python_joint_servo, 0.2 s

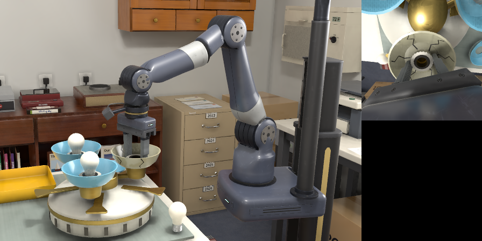R joints -24 29 77 0 74 168, 485 190 177, 0 -1 -100, 60 -80 1, 55. Torso joints 412. Base. Camera 609 1423 606, -19 -95 -25, -98 19 2
arm.servo_j([-0.423, 0.505, 1.342, -0.008, 1.294, 2.928])
arm.gripper.move(0.055)
torso.move(0.412)
base.move(0.000, 0.000, 0.000)

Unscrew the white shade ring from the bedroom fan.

arm.servo_j([-0.424, 0.505, 1.342, -0.007, 1.295, 2.929])
arm.gripper.move(0.046)
